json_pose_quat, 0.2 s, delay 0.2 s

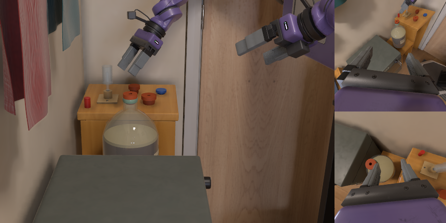R 619 -168 165, 62 20 -76, 31 -95 0, 58. L 412 280 317, 55 -63 -55, -84 -42 -35, 94. Camera 860 1244 583, -23 -90 -36, -97 24 2
{"right": {"position": [0.619, -0.168, 0.165], "rotation": [0.052, -0.926, -0.147, -0.345], "gripper": 0.058}, "left": {"position": [0.412, 0.280, 0.317], "rotation": [0.100, 0.703, -0.530, 0.464], "gripper": 0.094}}

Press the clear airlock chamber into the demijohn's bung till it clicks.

{"right": {"position": [0.606, -0.290, 0.174], "rotation": [0.020, -0.925, -0.051, -0.376]}, "left": {"position": [0.412, 0.281, 0.317], "rotation": [0.099, 0.703, -0.529, 0.464]}}
